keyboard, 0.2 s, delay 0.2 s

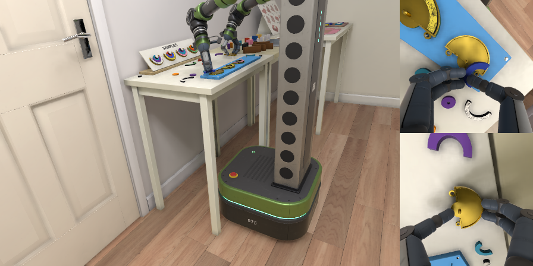R 160 282 1618, 0 100 1, 74 -1 67, 44, tips 0 -28 129, 12 33 133, -12 33 132. L 17 265 1171, 15 98 -8, 0 -8 -100, 2, tips 0 9 129, 12 -9 130, -12 -9 131. Base. Camera 1087, -4 44 90, 100 9 0

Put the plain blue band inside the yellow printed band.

R> d3 r14 s8 q11 x15 L> d9 r9 w7 i1 e8 j1 x2
